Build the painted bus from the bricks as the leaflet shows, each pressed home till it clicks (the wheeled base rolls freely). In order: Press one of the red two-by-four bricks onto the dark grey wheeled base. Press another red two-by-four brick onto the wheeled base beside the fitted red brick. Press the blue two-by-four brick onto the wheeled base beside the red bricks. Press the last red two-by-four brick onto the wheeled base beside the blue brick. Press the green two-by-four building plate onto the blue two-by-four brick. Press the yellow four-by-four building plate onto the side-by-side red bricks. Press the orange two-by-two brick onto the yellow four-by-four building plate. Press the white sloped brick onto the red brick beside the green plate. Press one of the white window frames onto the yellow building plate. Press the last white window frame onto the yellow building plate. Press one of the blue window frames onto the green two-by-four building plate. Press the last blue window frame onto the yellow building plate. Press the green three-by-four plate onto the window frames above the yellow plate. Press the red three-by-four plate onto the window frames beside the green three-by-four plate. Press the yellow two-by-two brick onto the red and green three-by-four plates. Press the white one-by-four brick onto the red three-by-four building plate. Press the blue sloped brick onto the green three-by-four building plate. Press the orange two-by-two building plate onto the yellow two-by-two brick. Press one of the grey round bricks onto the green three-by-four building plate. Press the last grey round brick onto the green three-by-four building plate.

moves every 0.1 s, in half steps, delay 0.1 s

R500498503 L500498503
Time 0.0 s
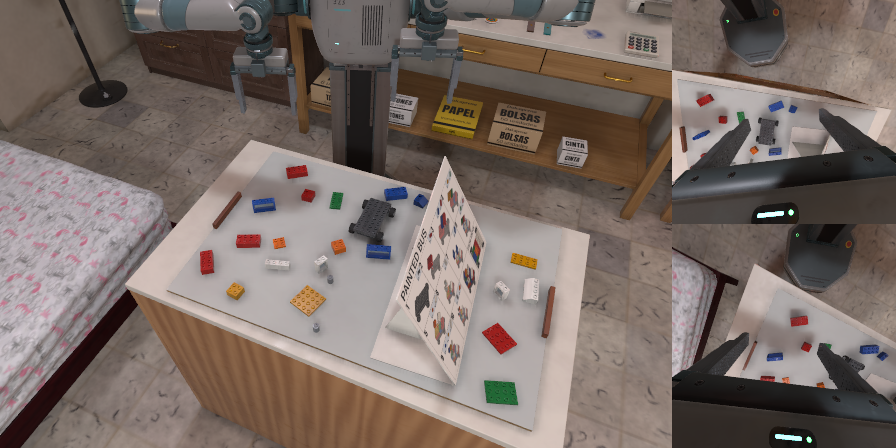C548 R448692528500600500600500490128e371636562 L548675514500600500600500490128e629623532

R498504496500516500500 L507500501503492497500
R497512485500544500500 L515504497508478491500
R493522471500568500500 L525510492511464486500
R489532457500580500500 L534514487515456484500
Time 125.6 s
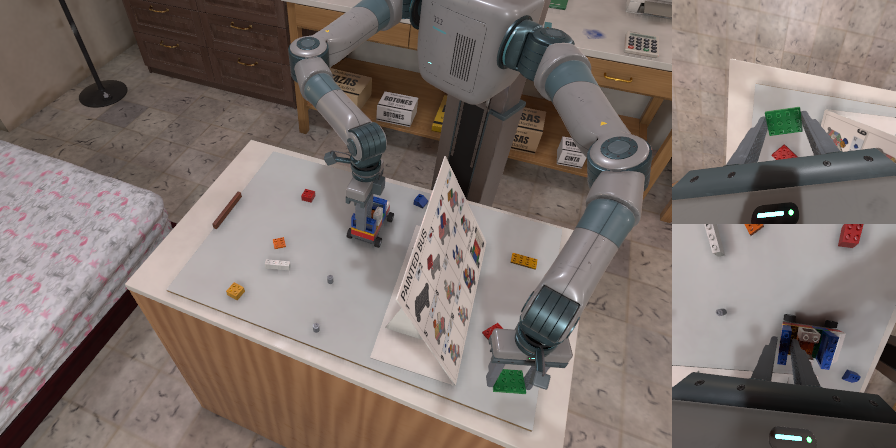C548 R510730460500600500541500591026e477658539 L579736355500600500400500509063e627651424

R512450530500500500540
R519474546500500500529
R523492557
R521500551
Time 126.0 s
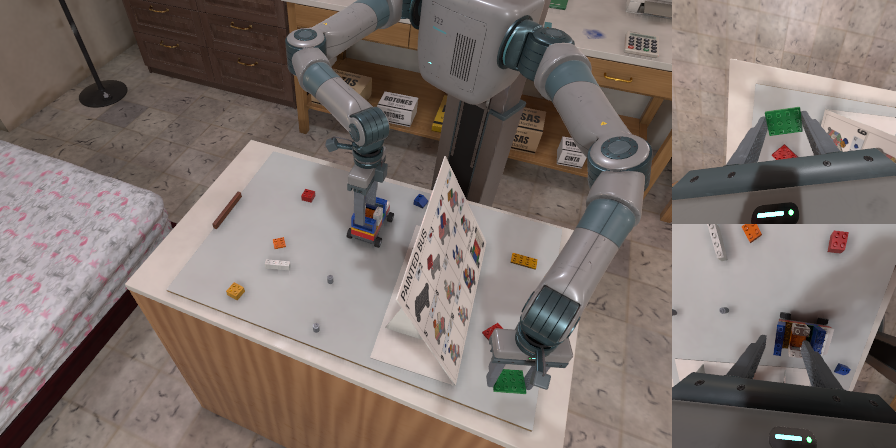C548 R512723464500600500541500591069e474654542 L579736355500600500400500509063e627651424

R513504534
R509510518
R504514508
R502520504
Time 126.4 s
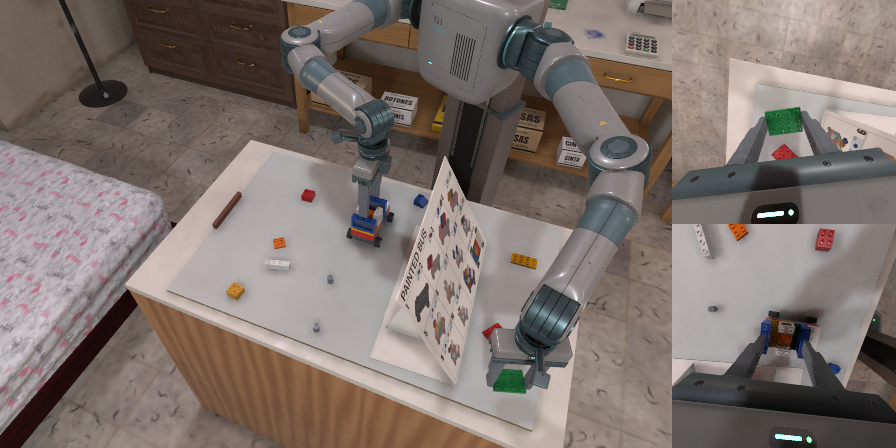C548 R514724469500600500541500591069e472655543 L579736355500600500400500509063e627651424

R500530503
R499532504
R499530504
hold
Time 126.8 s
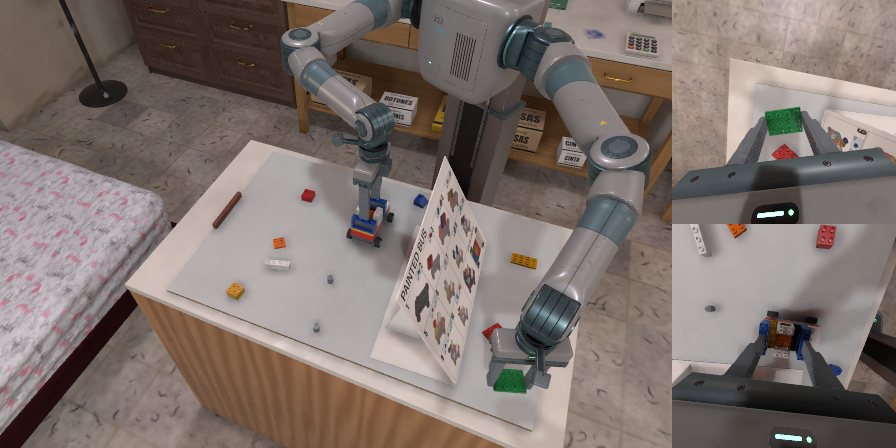C548 R514726469500600500541500591069e472656543 L579735355500600500400500509063e627651424

hold
hold
hold
hold
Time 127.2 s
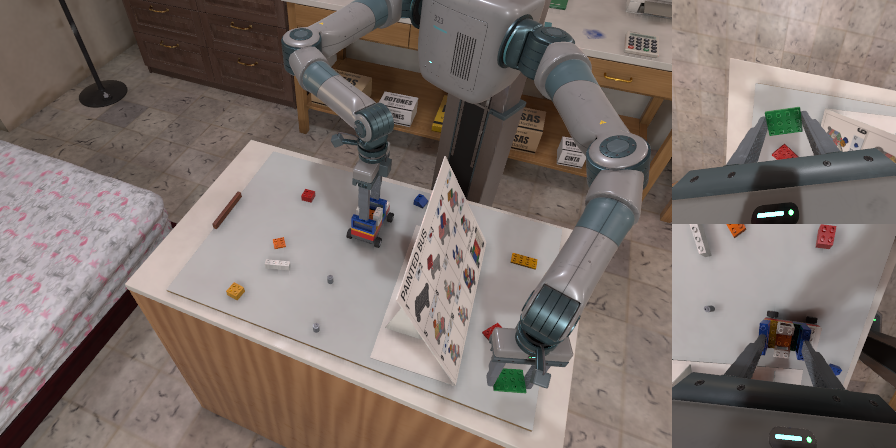C548 R514726469500600500541500591069e473656543 L579736355500600500400500509063e626651424

hold
hold
R499524504 L500494503
R499504504 L500468503
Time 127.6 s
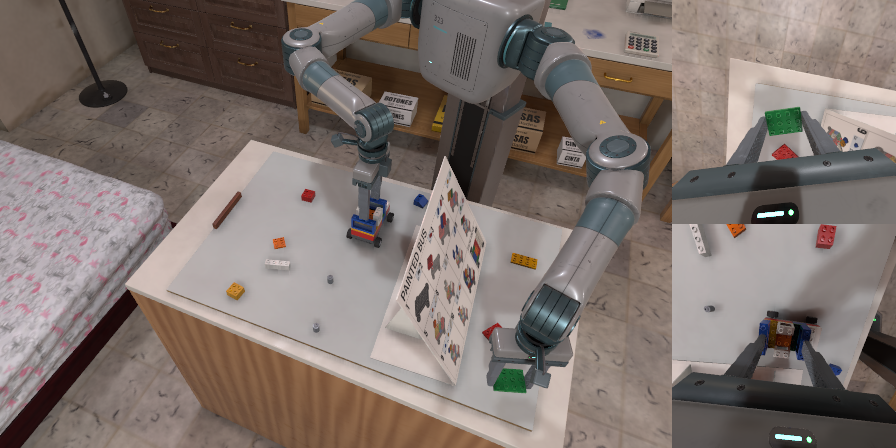C548 R514726469500600500541500591069e473656543 L579735355500600500400500509063e626651424

R494480508 L499438504
R468460517500502500500 L496400507500502500500
R436444530500504500500 L495372512e502440507
R408450543500508500500 L493354518499504502500e498430506
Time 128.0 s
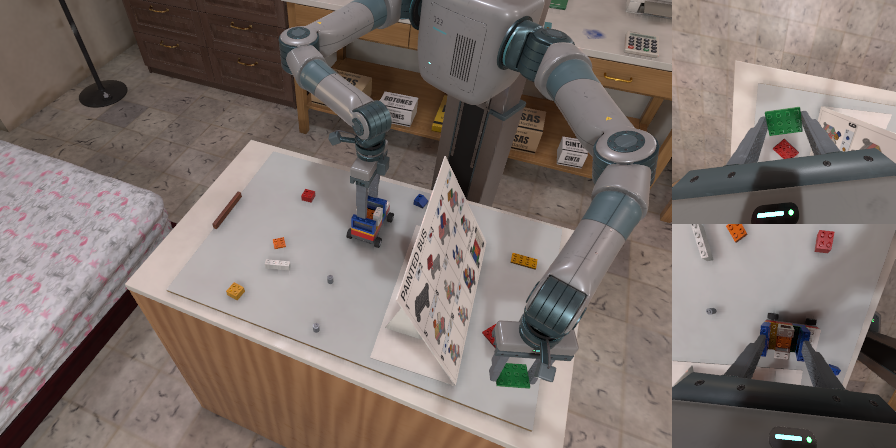C548 R510722470500600500542500591069e470654546 L579723355500600500400500510063e629645425

R391468551500512500500 L491350524500504500500
R383486551500516500500 L486352530500506500500
R379498550500518500500 L481358536501506498500
R379502550500520500500 L472364550500506500500
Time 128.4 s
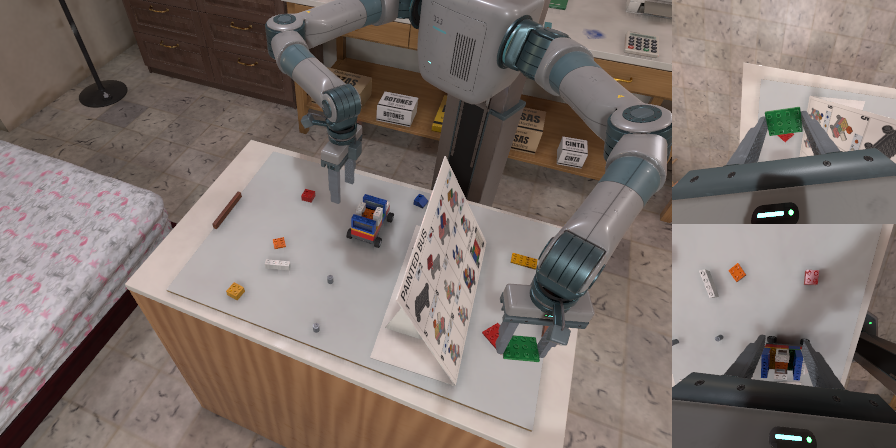C548 R492718478500600500548500588069e460652557 L577700359500600500401500512063e630633427

R379504553500520500500 L462374565500508500500
R386502551499520502500 L452396587500508500500
R394502547499518502500 L441422604500508500500
R411502539499514502500 L432452615501508498500
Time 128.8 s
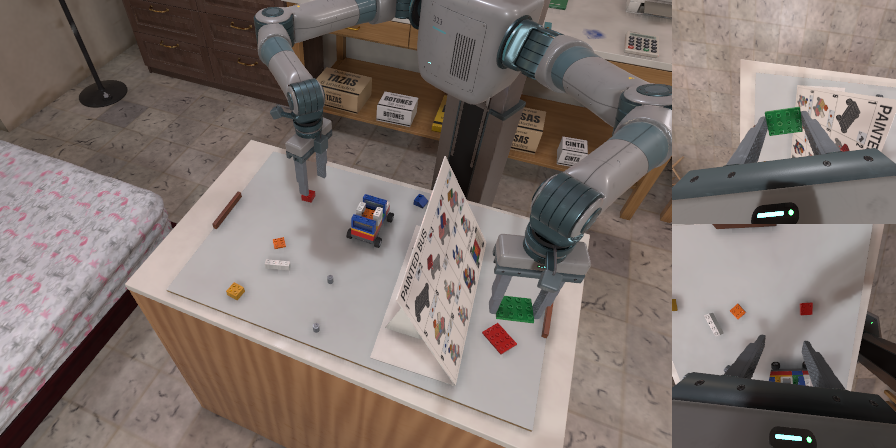C548 R473719486500600500558500582069e452652569 L570682370500600499401500516063e633625429

R431502531500510500500 L428476622503508500500e496476507
R458502520 L424492627503510500500
R478500511 L423496628502510501500
L422498630502510501500
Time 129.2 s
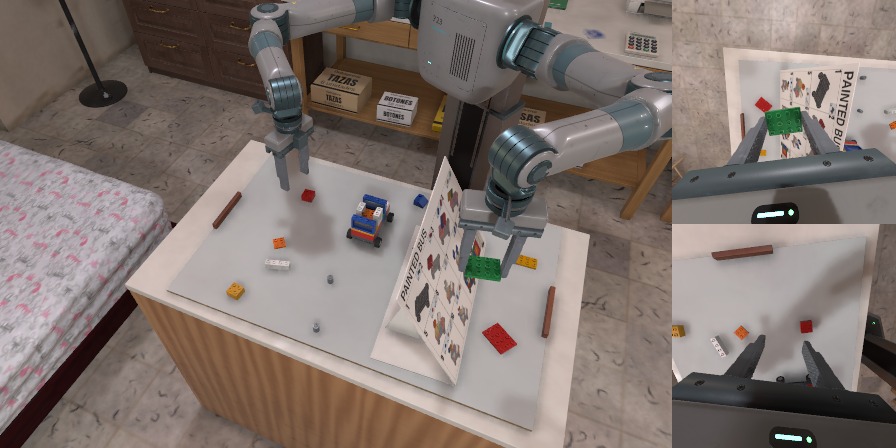C548 R465720489500600500561500579069e450653574 L558679390500600499402500521063e633621430

L422498630502510501500
L421500631502510501500e457480506
L421500631502510501500
L422498630502510501500
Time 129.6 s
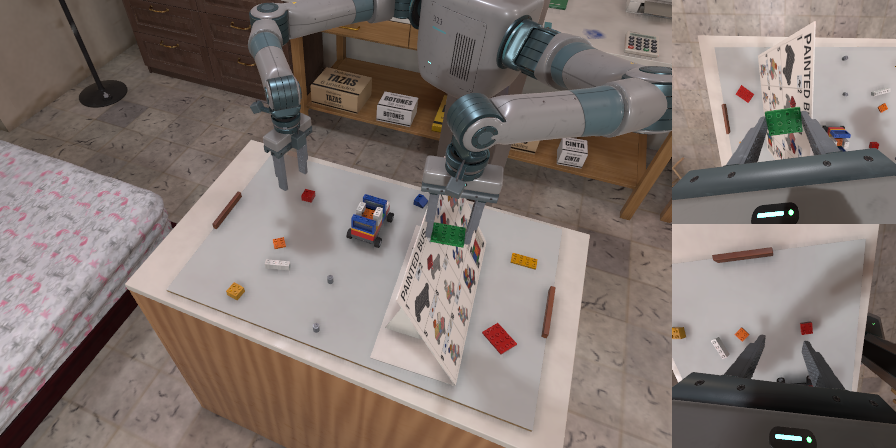C548 R464719489500600500561500579069e450653574 L545679410500600499404500527063e628618431

L422498630502510501500
L423498631503510500500
L422500630501510498500e420474515
L422500630500508500500e414472520
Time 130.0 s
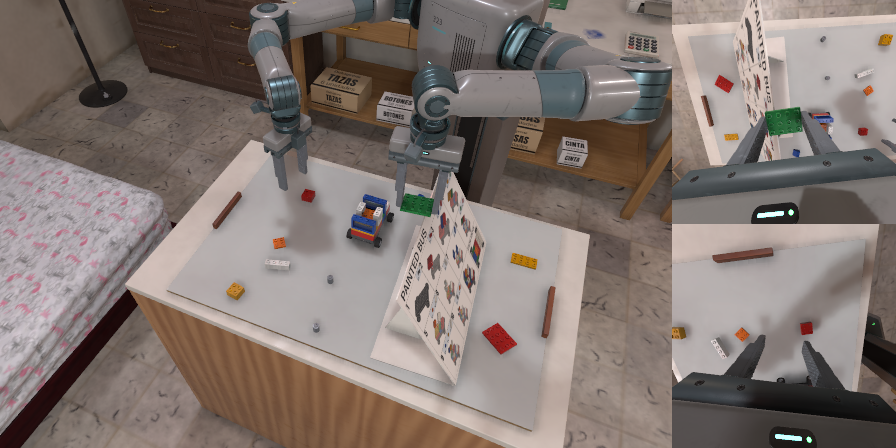C548 R464719489500600500561500579069e450653574 L532679430500600500405500532063e618614433

L423506628500508500500e411474523
L426522625502508501500
L430544616502508501500
L440574601502506501500
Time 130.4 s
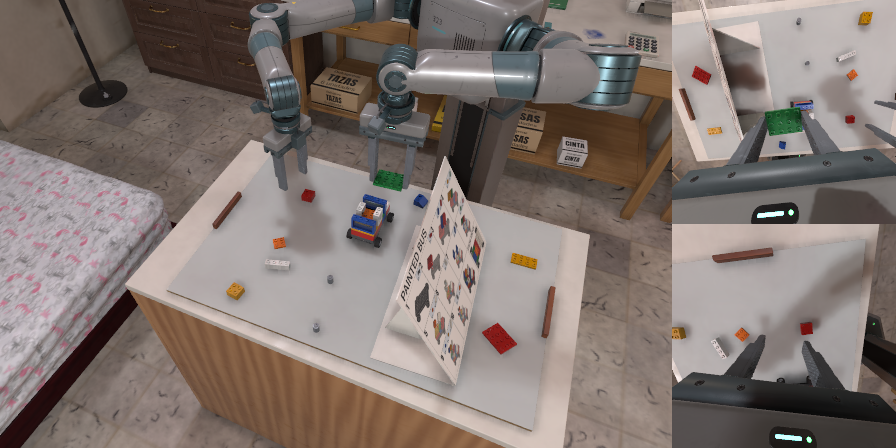C548 R464719489500600500561500579069e450653574 L520683450500600499407500536063e604611436

L450600583502506501500
L464620563502506501500
L476632545e443558494
L486634530500504500500
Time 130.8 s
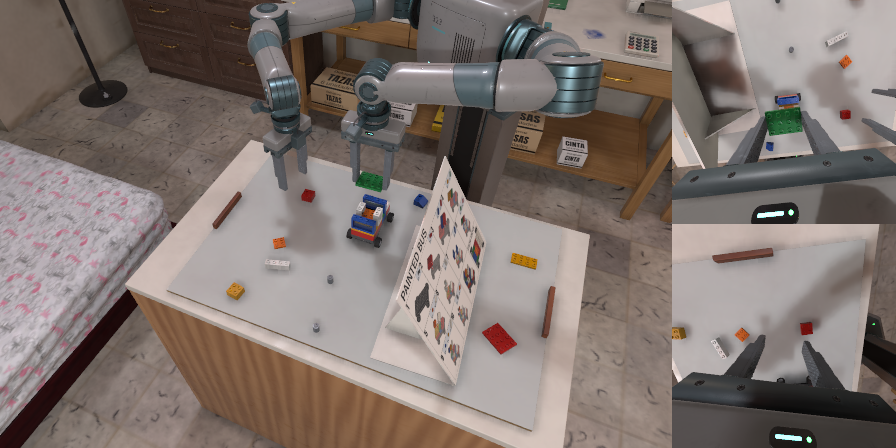C548 R464719489500600500561500579069e450653574 L513700461500600500408500539063e593617436

L492630519
L495610512
L499586507500502503500
L501552506
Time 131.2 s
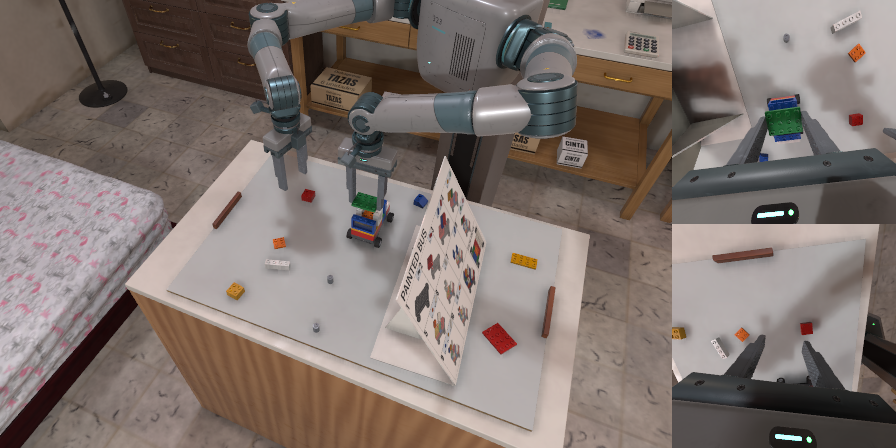C548 R464720489500600500561500579069e450653574 L511719463500600500408500540063e588626435

hold
hold
L502500501
hold
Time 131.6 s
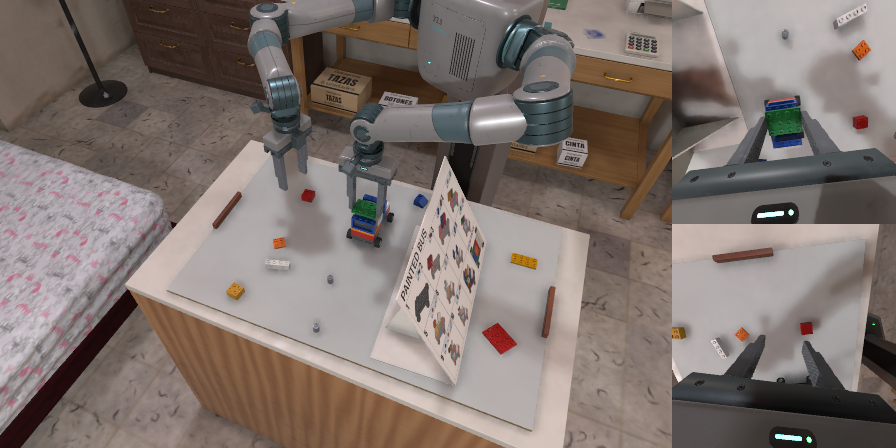C548 R464719489500600500561500579069e450653574 L512723463499600500409499541063e588628435

hold
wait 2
R504498501 L502500501
hold
hold
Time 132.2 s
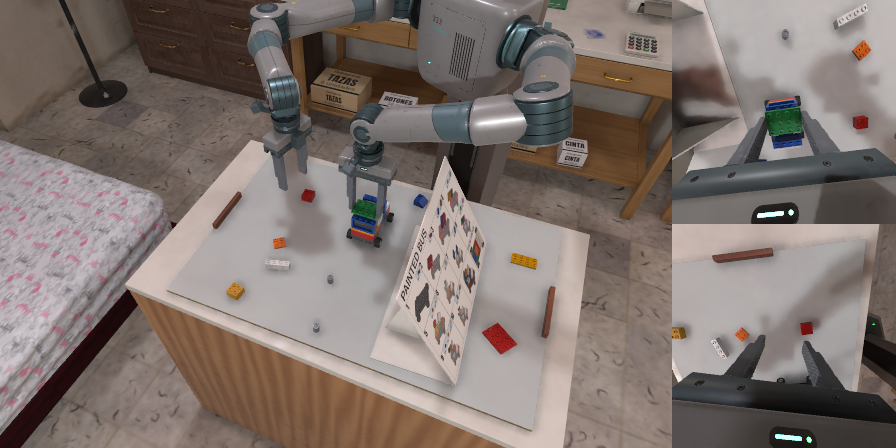C548 R464719489500600500561500579069e450653574 L512723463500600500409500541063e588628434

L502498501
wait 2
L500504500
L501512498
L501516498
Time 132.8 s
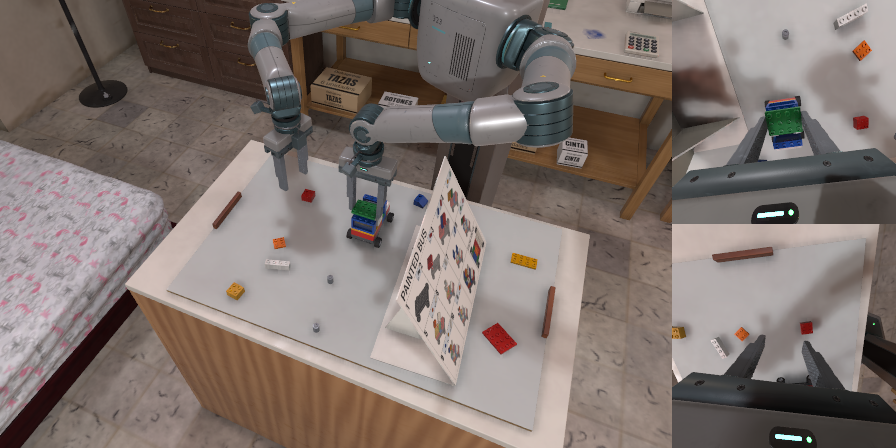C548 R464719489500600500561500579069e450653573 L512723463500600500409500541063e588629434

L501516498
L503510500
L506506499
L504504501
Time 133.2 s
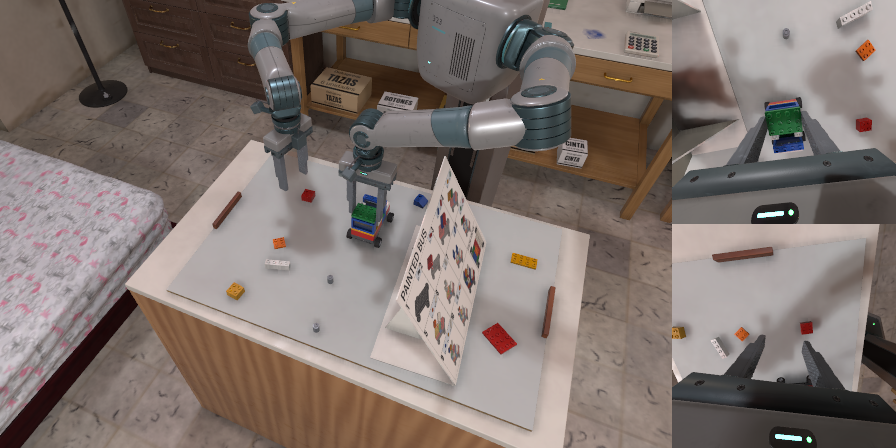C548 R464720489500600500561500579069e450653573 L512726463500600500409500541063e588630434

L503506503
L502516501
L502526501
L502528501
